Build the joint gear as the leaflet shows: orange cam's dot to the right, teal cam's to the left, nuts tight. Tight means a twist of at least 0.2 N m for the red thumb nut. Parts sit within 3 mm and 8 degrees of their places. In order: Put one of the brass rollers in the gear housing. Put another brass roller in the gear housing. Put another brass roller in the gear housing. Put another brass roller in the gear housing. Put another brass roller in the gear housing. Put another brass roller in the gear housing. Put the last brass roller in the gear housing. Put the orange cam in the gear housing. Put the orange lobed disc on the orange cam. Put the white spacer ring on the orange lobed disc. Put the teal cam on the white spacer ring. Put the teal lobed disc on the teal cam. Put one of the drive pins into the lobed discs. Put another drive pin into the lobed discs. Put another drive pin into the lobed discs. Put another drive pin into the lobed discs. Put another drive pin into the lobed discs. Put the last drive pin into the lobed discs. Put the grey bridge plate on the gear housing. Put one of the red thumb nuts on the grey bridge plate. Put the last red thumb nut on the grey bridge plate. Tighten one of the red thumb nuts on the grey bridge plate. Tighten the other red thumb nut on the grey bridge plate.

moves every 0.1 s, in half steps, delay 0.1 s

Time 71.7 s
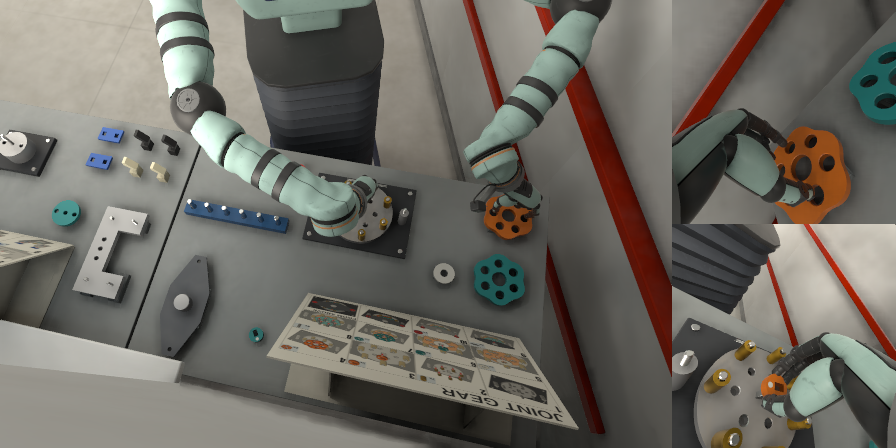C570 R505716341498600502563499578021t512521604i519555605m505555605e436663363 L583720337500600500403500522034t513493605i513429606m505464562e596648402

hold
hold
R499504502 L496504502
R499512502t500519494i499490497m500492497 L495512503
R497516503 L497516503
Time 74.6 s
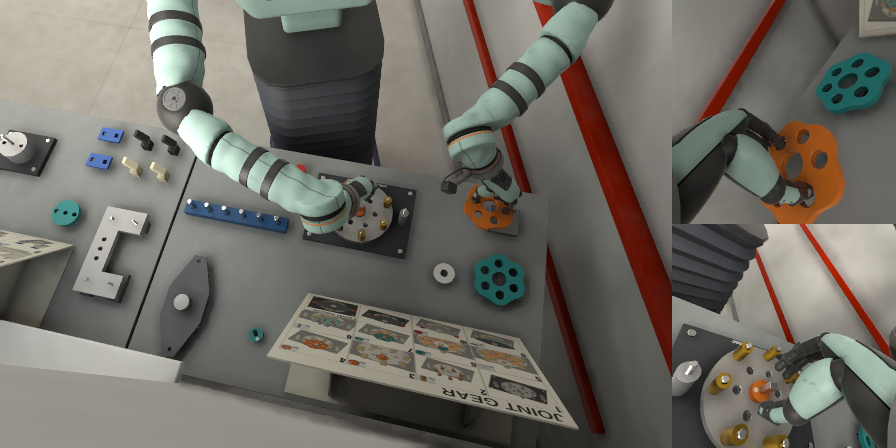C570 R502712339499600502573500568037t512514604i520564606m505564605e429661362 L569713338500600500410500544028t512491604i512437605m505463554e595645401

R458492473498536499500 L400476506500530500500
R454496470498536499500 L401478507500530500500e460492464
R453498469500536500500 L401476507502530501500
R451498468500534500500e453492503 L400478508500530503500
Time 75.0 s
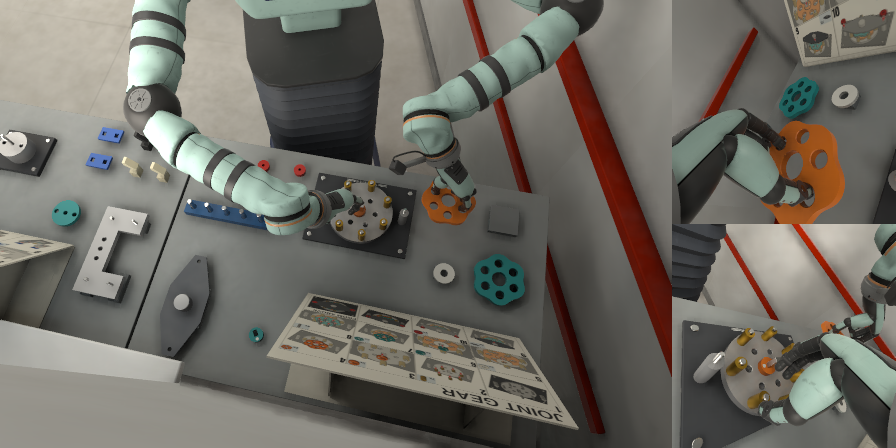C570 R493711332499600502589500545037t512514604i520564606m505564605e416661362 L547708339501600500423500564029t512491604i512437605m505462553e588643394

R451500468500534500500 L398480507499530502500
R451502468500536500500 L400484506500530500500
R450502467498536499500 L402490505502532501500
R450504467498536499500 L410500506502534501500
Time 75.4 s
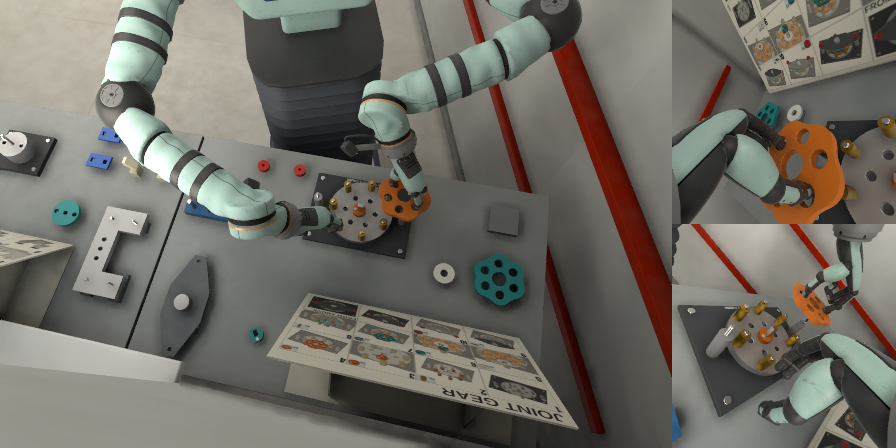C570 R482712324500600502598500519037t512514604i520564606m505564605e405659363 L524705340501600501440500580029t512491604i512437605m505462553e577642386

R451502468499536502500 L420512506499534502500
R454504465499534502500 L442526507499530502500
R458504463500534500500 L464536506500524503500
R461504460500536500500 L482532503500516503500
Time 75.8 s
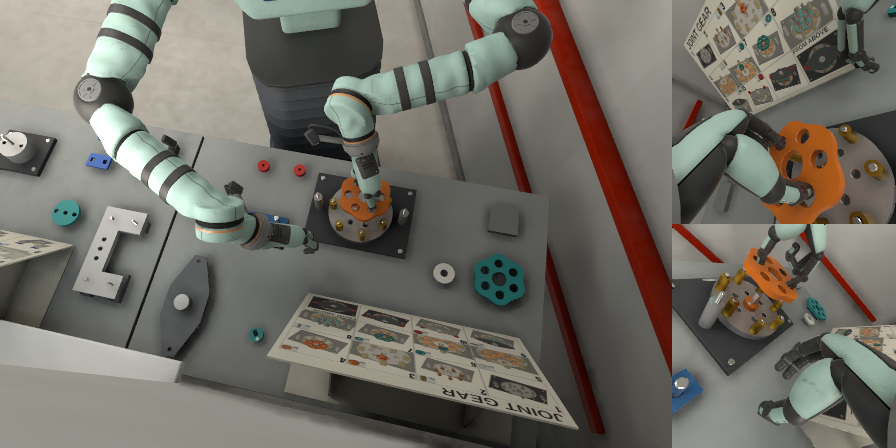C570 R471713316500600502600500492037t512514604i520564606m505564605e397659366 L507708340501600501462500593029t512491604i512438605m505462553e568647381

R465504458499536502500 L496520502500508500500
R469504456499536502500 L503510503
R471504453497536500500e507492495
R477504450497536500500 L500496503499500502500
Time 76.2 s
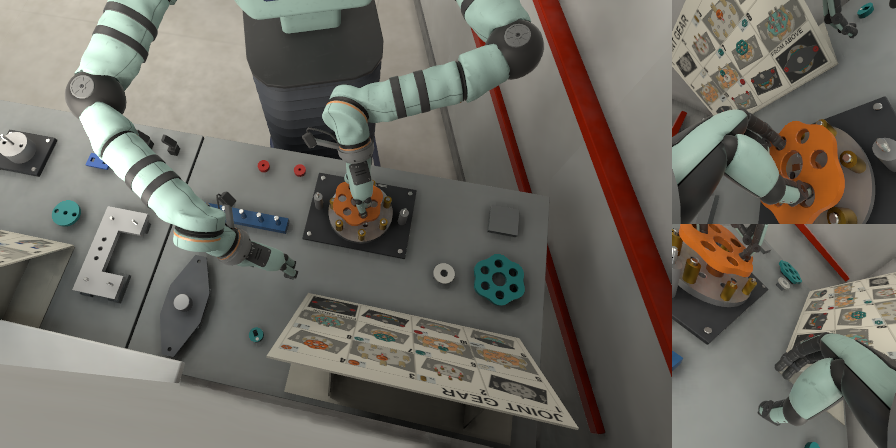C570 R463715306501600502593500464037t512514604i520564606m505564605e394658366 L504714341501600501469499595029t512491604i512438605m505462553e567652381

R481504448499536502500
R484506448499536502500
R485506446497536500500
R484508448499536502500
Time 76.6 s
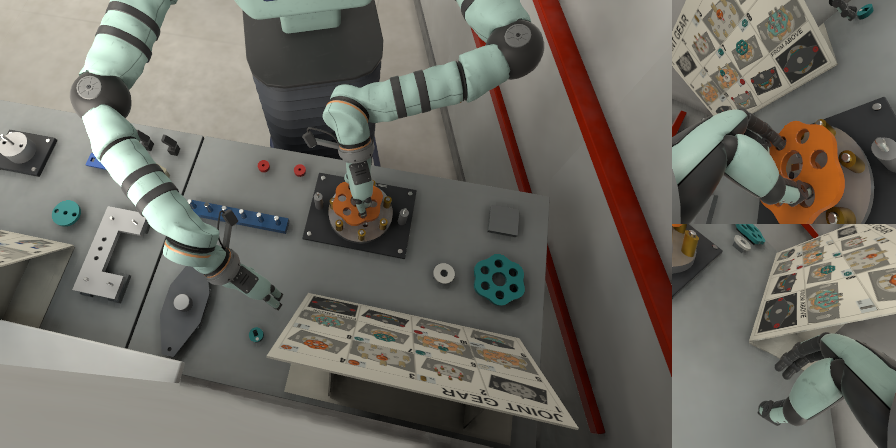C570 R458717294501600501580500440037t512514604i520564606m505564605e398657365 L504714341500600501469499595029t512491604i512438605m505462553e568652382

R487510450499536502500
R487512453496536502500
R489514457496534502500
R493514471499528502500
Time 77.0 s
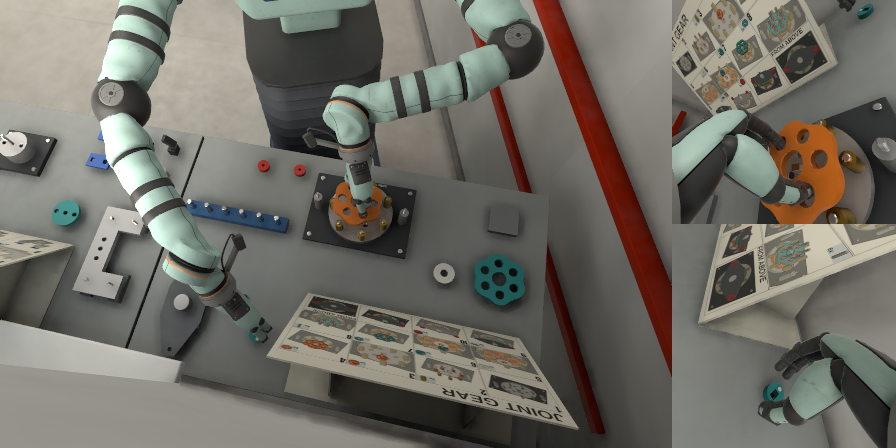C570 R454720282501600501560500420037t512514604i520564606m505564605e406658363 L504714341500600501469499595029t512491604i512438605m505462553e568652382

R496514486499520502500
R498508496499512502500
hold
Lt500481497
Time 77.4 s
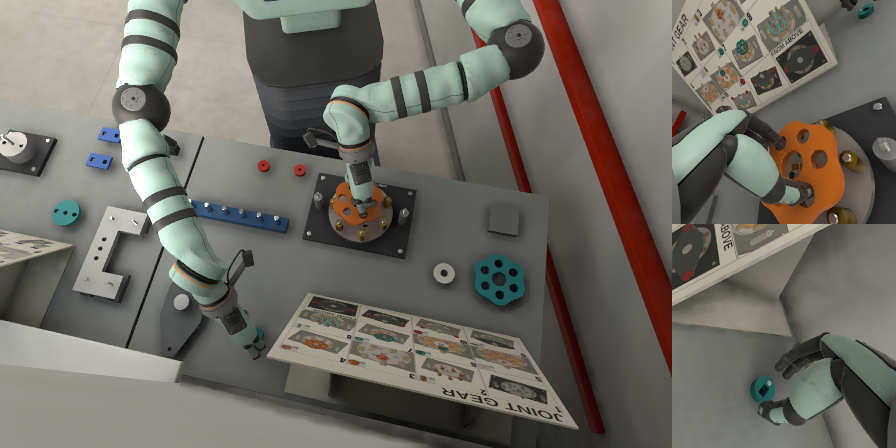C570 R453724276500600501547501411037t512514604i520564606m505564605e413660362 L504714341500600501469499595029t512491604i512438605m505462553e568652382

hold
hold
hold
R503496505 L503498503
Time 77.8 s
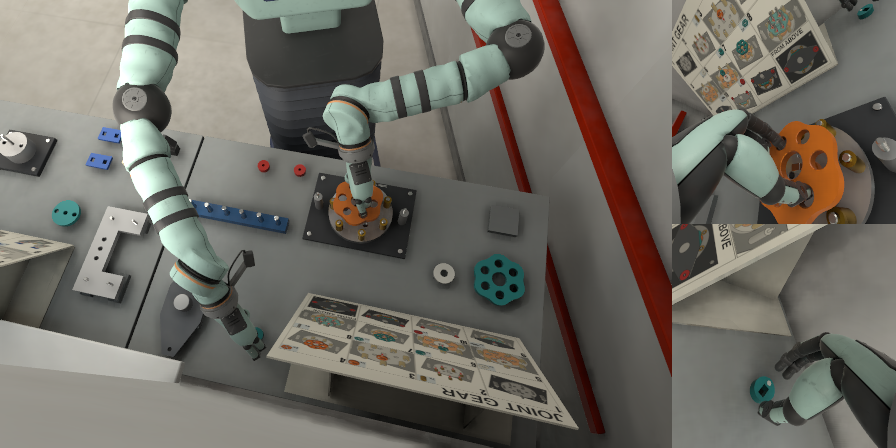C570 R453724276500600501546500411037t512514604i520564606m505564605e413660362 L504714341500600501469499595029t511491604i512438605m505462553e568652382

R505494507
hold
hold
hold
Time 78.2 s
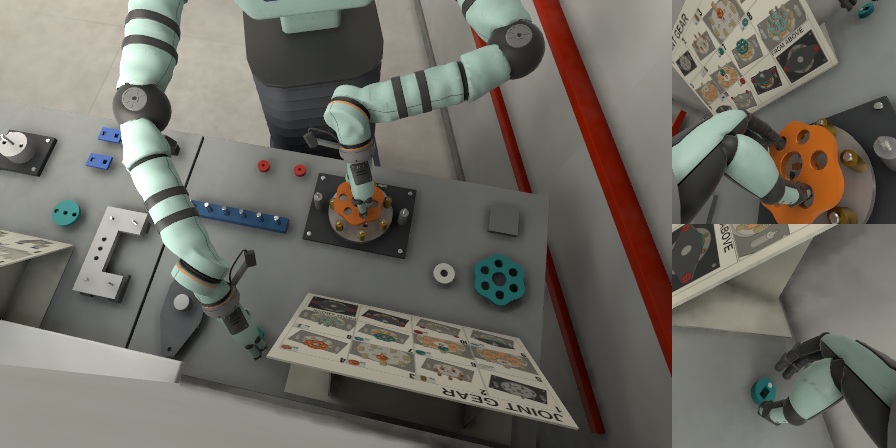C570 R453723277500600500546500411037t512514604i520564606m505564605e413660362 L505714341500600501469499595029t511491604i512438605m505462553e568652382

R501496506 L501496498500498500500
L504498495497496500500
L504502498
L502506501
L500508503
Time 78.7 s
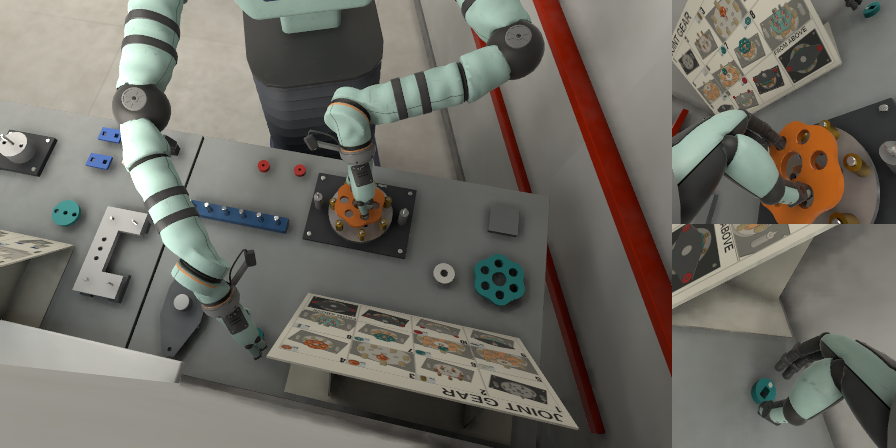C570 R453723277500600500546500411037t512514604i520564606m505564605e413660362 L505714340500600500468500595029t511491604i512438605m505462553e568652382

L500508503
L500508503
L500506503
L500502503
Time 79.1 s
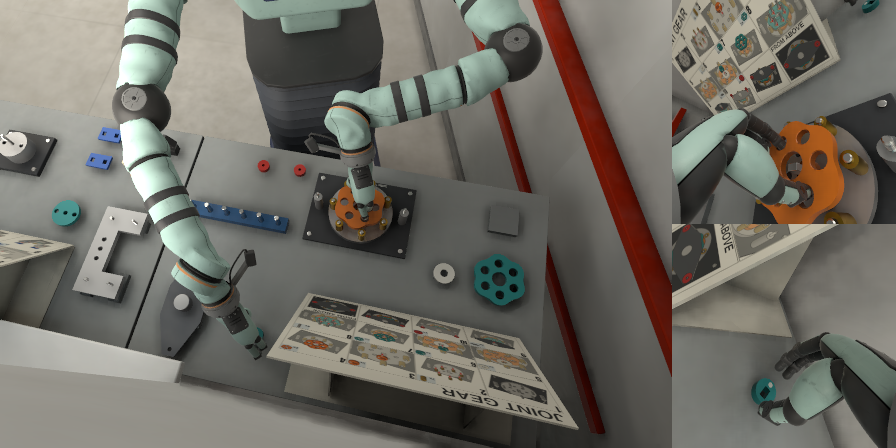C570 R453723277500600501546500411037t512514604i520564606m505564605e413660362 L505717340500600500468500595029t511491604i512438605m505462553e568654382

hold
hold
L497498503
hold
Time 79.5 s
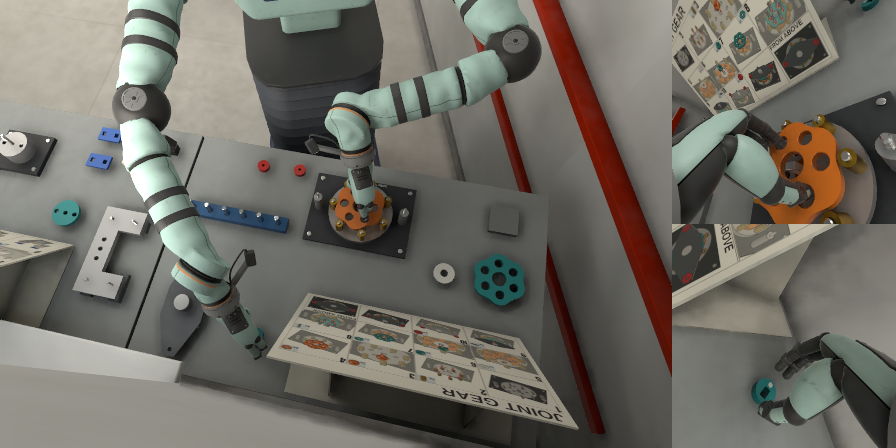C570 R453723277500600501546500411037t512514604i520564606m505564605e413660362 L505717340500600500468500595029t511491604i512438605m505462553e568655382

L500498503
L500500503
hold
hold
